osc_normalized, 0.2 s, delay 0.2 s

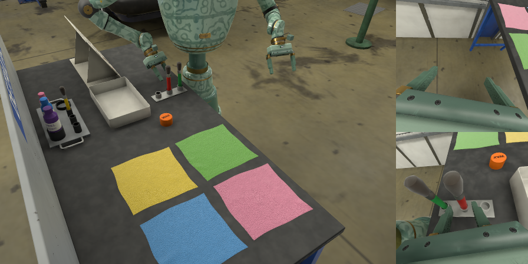R 188 -222 95, 62 36 -70, 51 -86 0, 44. L 382 328 158, 64 0 -77, 0 -100 0, 110. Base. Camera 1547 -421 885, -73 20 -65, 26 96 0

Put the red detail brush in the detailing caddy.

[0.062, 0.037, -0.015, -0.002, 0.007, 0.007, 0.20, 0.000, 0.000, 0.000, 0.000, 0.000, 0.000, -1.00, 0.000, 0.000, 0.000]
